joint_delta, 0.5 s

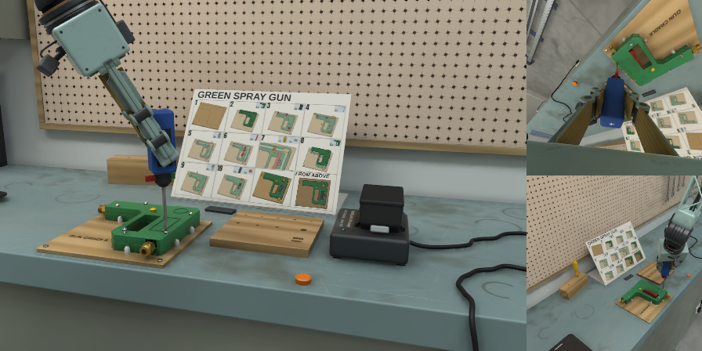R joints -13 30 133 -86 27 145, 672 -13 197, 33 -39 -86, 77 64 0, 41. Torso joints 164. Camera -65 -395 349, 94 25 -24, 26 -97 1

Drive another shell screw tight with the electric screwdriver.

R503505500490493510490
